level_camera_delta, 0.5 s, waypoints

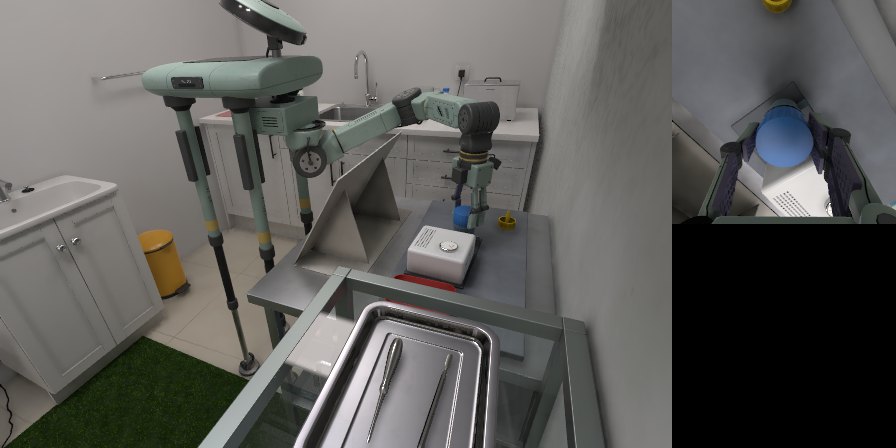R 307 439 814, 0 100 0, 42 0 -91, 58. Base. Camera 544, -3 48 88, 100 6 0

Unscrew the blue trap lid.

R499499498500389500512 B500500500
